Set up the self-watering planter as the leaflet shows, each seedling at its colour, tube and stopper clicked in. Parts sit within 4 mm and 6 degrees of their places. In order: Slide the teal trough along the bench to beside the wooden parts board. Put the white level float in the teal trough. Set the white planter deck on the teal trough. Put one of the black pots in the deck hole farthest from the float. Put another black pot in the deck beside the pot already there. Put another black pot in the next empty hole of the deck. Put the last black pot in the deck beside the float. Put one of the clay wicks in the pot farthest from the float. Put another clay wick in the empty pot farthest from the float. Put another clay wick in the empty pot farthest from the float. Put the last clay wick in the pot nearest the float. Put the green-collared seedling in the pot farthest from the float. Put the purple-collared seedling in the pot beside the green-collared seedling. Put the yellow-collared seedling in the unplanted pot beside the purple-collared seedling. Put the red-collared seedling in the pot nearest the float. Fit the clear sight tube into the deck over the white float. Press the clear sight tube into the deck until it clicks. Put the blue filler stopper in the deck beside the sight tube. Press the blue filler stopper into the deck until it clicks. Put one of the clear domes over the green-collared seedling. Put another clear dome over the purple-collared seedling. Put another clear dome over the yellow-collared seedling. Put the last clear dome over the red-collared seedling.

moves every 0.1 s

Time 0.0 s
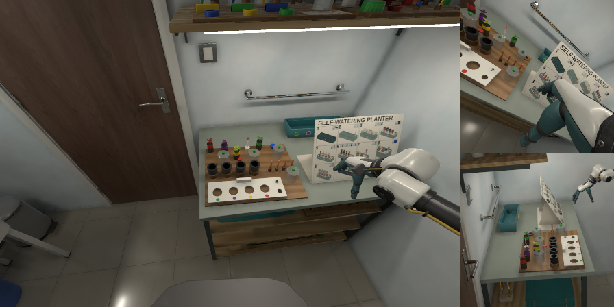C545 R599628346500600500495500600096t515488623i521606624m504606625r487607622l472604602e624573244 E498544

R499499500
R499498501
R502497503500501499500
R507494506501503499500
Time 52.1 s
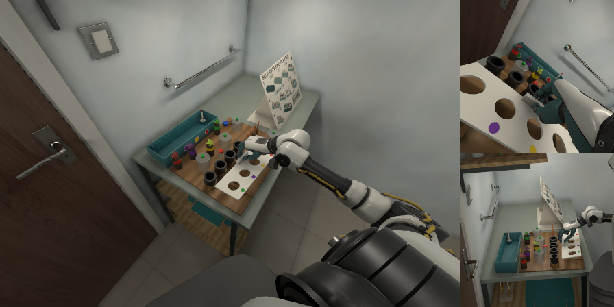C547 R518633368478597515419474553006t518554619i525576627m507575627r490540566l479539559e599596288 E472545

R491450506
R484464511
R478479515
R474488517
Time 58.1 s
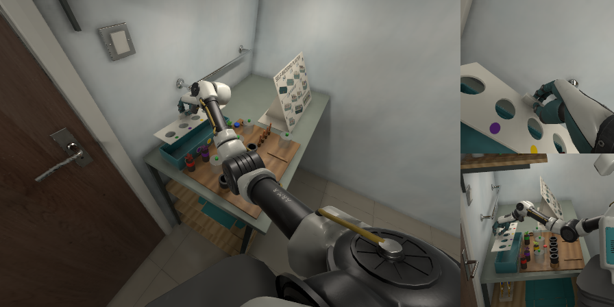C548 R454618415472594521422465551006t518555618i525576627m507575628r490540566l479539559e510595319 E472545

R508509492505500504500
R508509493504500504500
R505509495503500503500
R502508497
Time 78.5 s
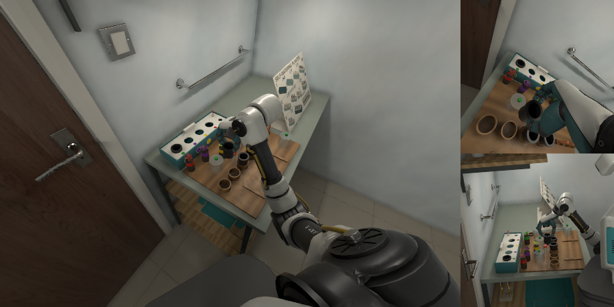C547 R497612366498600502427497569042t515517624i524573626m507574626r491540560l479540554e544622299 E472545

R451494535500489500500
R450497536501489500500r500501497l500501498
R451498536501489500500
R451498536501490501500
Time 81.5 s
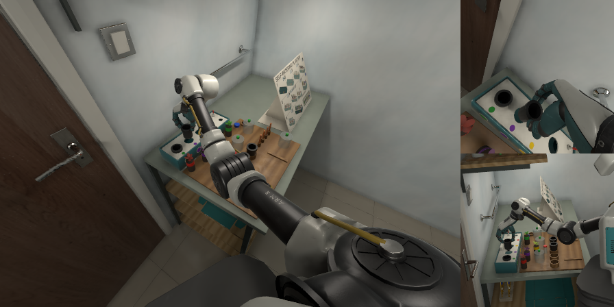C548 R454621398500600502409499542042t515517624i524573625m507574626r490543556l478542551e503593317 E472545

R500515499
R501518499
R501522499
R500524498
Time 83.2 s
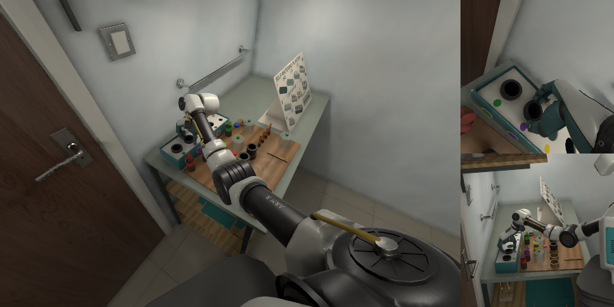C548 R455636398500600502409499542045t515515625i524574626m507575626r490543556l478542551e504597315 E472545

R500488498t500492500i500510500m500510500r500499502l500499501
R502478497t500494500i500509500r500496504l500498504
R508472495500503500500t500497500r500499505l500499503
R518473491500508501500m499501500r500499503l501499505
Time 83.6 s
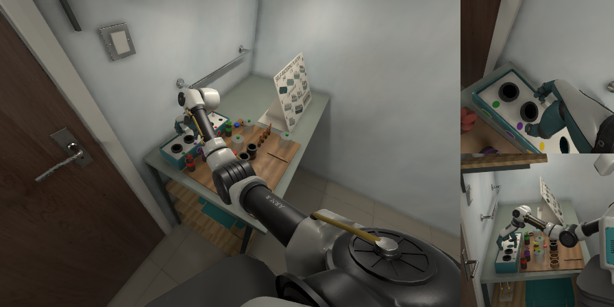C548 R456630397500600502410499543061t515509625i524584626m507584626r490541559l478540554e504597314 E472545

R530482486500513501500t500501500r500501504l501499504
R538491482500516500500l501499504
R543498480500519500500r500501503l500500502
R545498480500520500500r500500502l500500501
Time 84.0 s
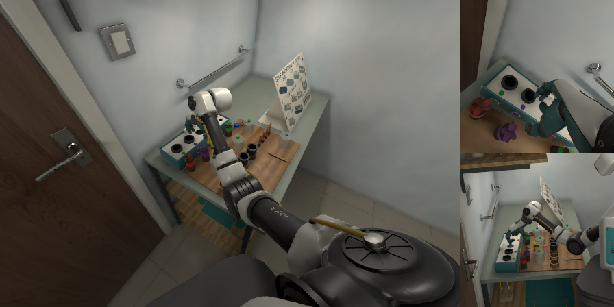C548 R469625392499600503420498560060t515509625i524584626m506584626r490542564l479539559e512609308 E472545

R546499480499520500500l500500501
R546498481499519500500r500499501
R546499480500520500500r500499501
R546499480500520500500
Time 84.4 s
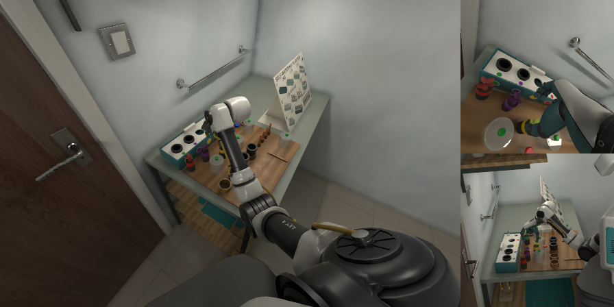C548 R488625384499600503440497580060t515509625i524584626m506584626r490541565l478539560e524619301 E472545

R546499480500520500500
R545498480500519500500r500500501
R544499480500519500500
R540498482500517500500
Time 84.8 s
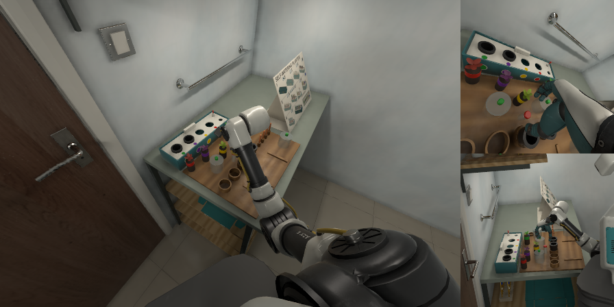C547 R503625378500600504460497592060t515509625i524584626m506584626r490540566l478539560e539625294 E472545

R532499486500514500500
R522498490500510500500
R511499494
R504498497500502500500
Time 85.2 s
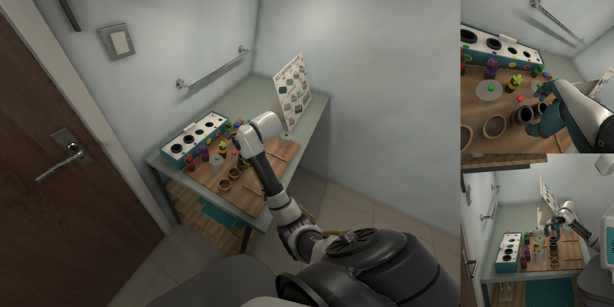C547 R515626373500600504477496597060t515509625i524584626m506584626r490540566l478539560e549626291 E472545

hold
hold
hold
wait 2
R499505499
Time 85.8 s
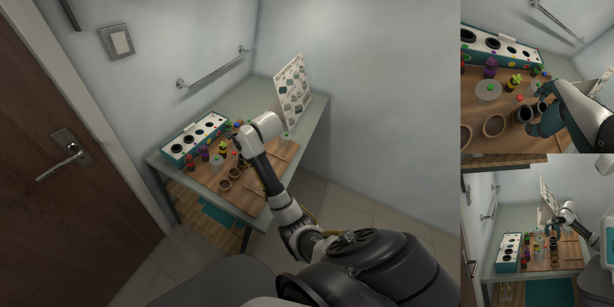C547 R516625373499600504477496597060t515509625i524584626m506584626r490540566l478539560e549626291 E472545

R499512499
R499520499
R499521499
R500520499
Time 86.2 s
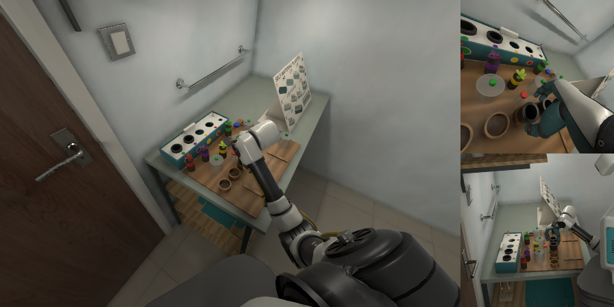C547 R515633373499600504477496597060t515509625i524584626m506584626r490540566l478539560e550628287 E472545

R500514499
R500508499
hold
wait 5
R499499499t500504500i500495500m500494500
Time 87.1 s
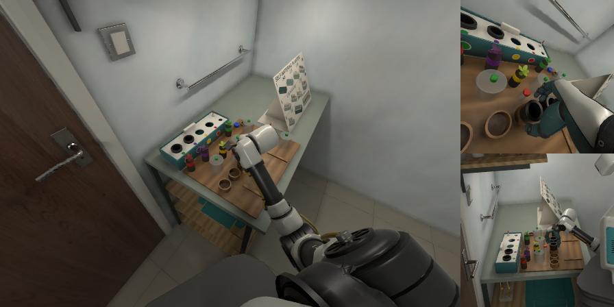C547 R516637373500600504477496597060t515509625i524584626m506584626r490540566l478539560e550628285 E472545

hold
Rt500505500i500495500m500494500
Rt500504500i500495500m500494500
Rt500504500i500495500m500494500
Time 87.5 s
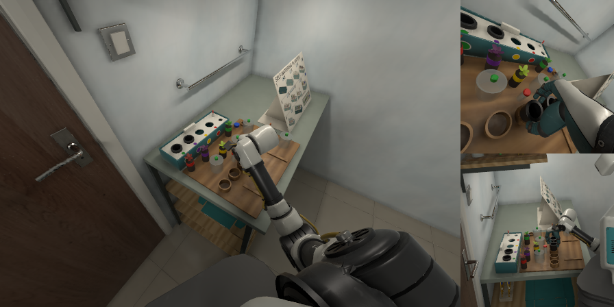C547 R515637373500600504477496597048t515514625i524578626m506577626r490540566l478539560e550629285 E472545

Rt500504500i500495500m500494500
Rt500499500i500494500m500499499
R500497499i500494500
R500488499t500502500i500499500m500498499
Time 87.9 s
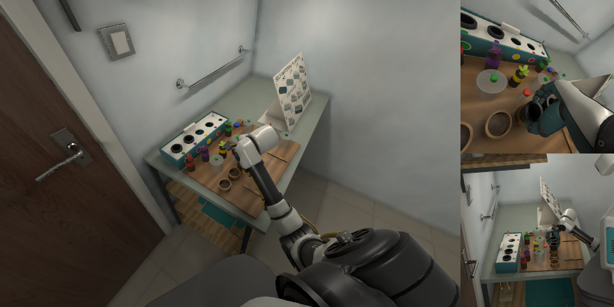C547 R515637373500600504477496597045t515514625i524573626m506574626r490540566l478539560e550628285 E472545

R499476499t501510499i499498499m500494499r500500499l501500499
R499460499t501517497i499495498m500492498r500500497l501500497
R497449500t501520496i499492498m500490497
R491448506500502500500r500500497l501500497
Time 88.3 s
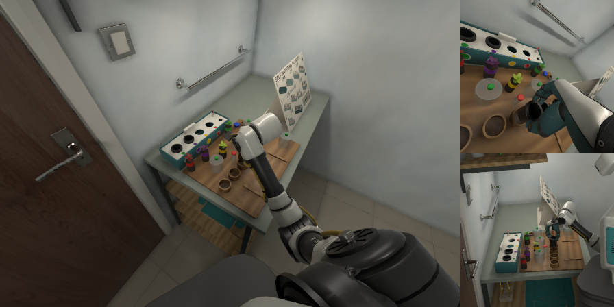C547 R515624374499600504477496597042t515516624i524572625m506573625r490540564l479539557e549626292 E472545

R481457513499504500500i499491499m500489497r500500497l501500497
R469473523499507500500r500500497
R458485531500509500500r500500497l500500498
R452494536500510500500r500500497l500500498
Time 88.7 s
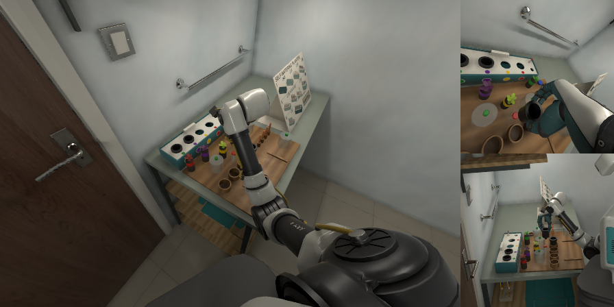C547 R505612382499600503486497599041t515516624i524572626m506572625r490540560l479539554e527619302 E472545

R451497537501511500500
R451498537501511500500m500490497r500501497l500501498
R451499536501511500500
R452498536501511500500
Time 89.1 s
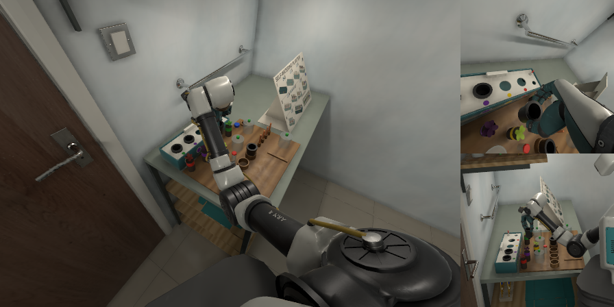C548 R486611396500600502500498600041t515516624i524572626m506572625r491541557l479540552e506607307 E472545

R453499536501511500500r499501499l500501499
R459502532501509500500
R464506528501508500500
R474511520501506500500r500502499l500501500
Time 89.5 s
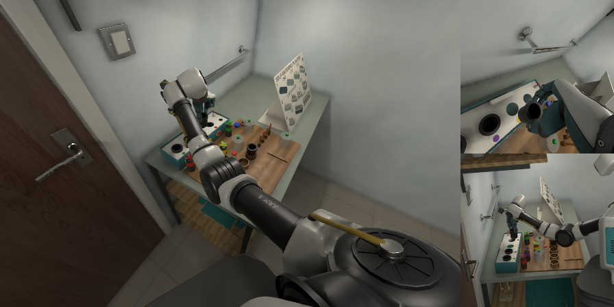C548 R470612409501600502512498599041t515516624i524572626m506572625r490542556l478541551e496591314 E472545

R484515512
R493515504501502501500
R498509500
hold
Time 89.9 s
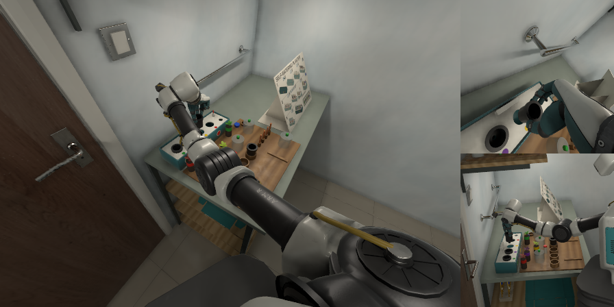C548 R465618412500600503516497599041t515516624i524572626m506572625r490543556l478542551e494586315 E472545

hold
hold
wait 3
R500501499500500498500
R500505500499500497500
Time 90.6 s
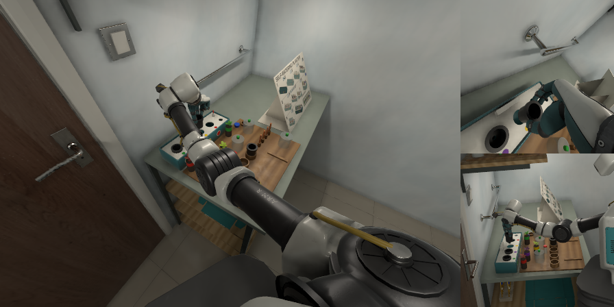C548 R465618413501600503516497599041t515516624i524572626m506572625r490543556l478542551e494587315 E472545

R500509500
R500511499
R500514498
R500517498
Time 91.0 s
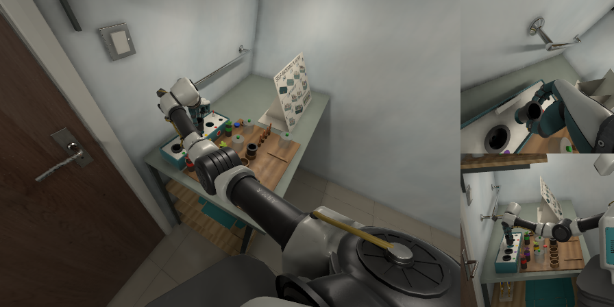C548 R465623413503600502516498599041t515516624i524572626m506572625r490543556l478542551e494586315 E472545

R500522498
R500525498
R500524498
R500519499
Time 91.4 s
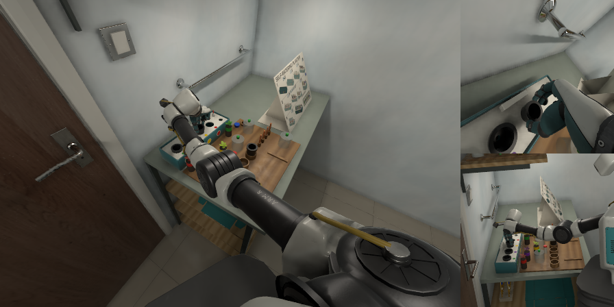C548 R465633413503600502516498599041t515516624i524572626m506572625r490543556l478542551e495588314 E472545

R500510499
R500503498
hold
hold
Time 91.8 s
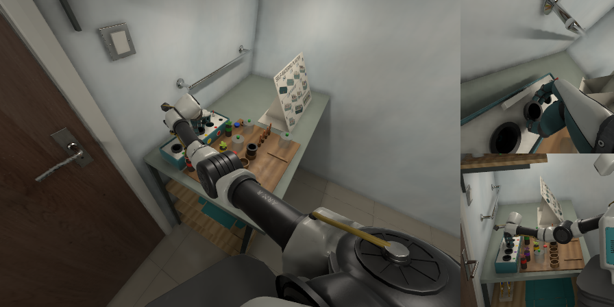C548 R465636413503600502516498599041t515516624i524572626m506572625r490543556l478542551e495589314 E472545

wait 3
Rt500509499i499496499m500495499
Rt501500500i500499500m500499500
R500499499t500498500i500502500m500502500
R500497499t500496500i500504500m500504500
R500489498t500492500i500513500m500512500r500499502l500499501
R502479497r500496503l500500503
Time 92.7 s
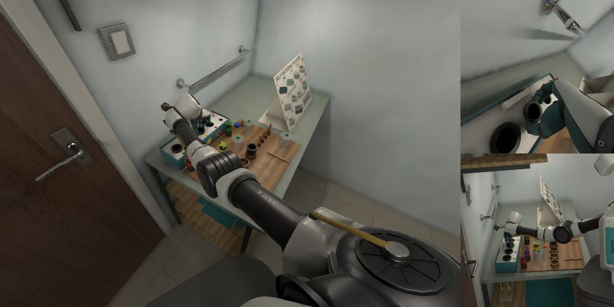C548 R466635413503600502516498599052t515511624i524577626m506578626r490543556l478542551e495588315 E472545

R508472494500498501500t500498500i500507500m500506500r500499505l500499503
R518472491500497501500t500502500r500499503l501498506
R531480486500494500500r500501505
R540490481500493500500r500499505l500500503
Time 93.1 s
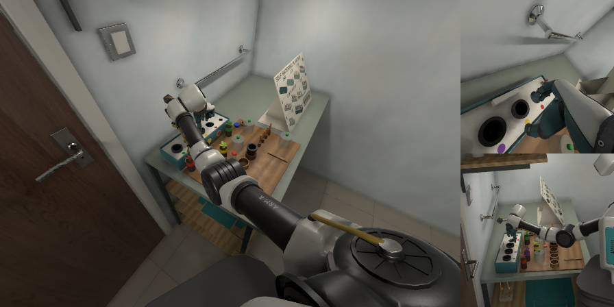C548 R472626410502600502512497599060t516509624i524584626m506584626r490541561l479539557e499596312 E472545

R548497477500491500500l500500502
R552498476500490500500r500500502
R554497476500490500500r500500501
R554498476500490500500r500500501
